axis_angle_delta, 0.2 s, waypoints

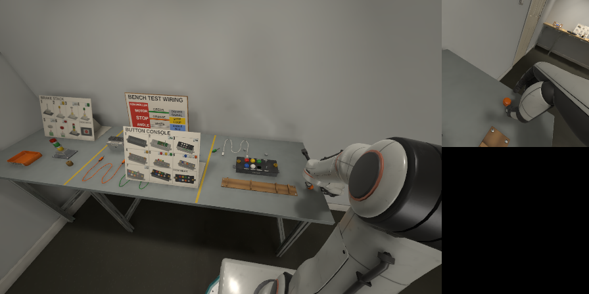R 557 -244 915, 33 3 -94, 20 -98 4, 26, tips 21 34 176, 21 100 178, 9 62 106, -14 57 94, -30 56 85. Base. Head 8 41. Camera 25 167 1578, 75 11 -66, 14 -99 0

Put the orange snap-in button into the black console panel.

position: 0.0 -0.2 -0.1; rotation: -0.60 -0.07 -0.80 0.9; gripper: 2.6; thumb: 0.0 0.0 0.0; index: -0.1 0.0 0.0; middle: 0.0 0.0 0.0; ring: 0.0 0.0 0.0; little: 0.0 0.0 -0.1
base: 0.0 0.0 0.0
head: -0.1 0.0
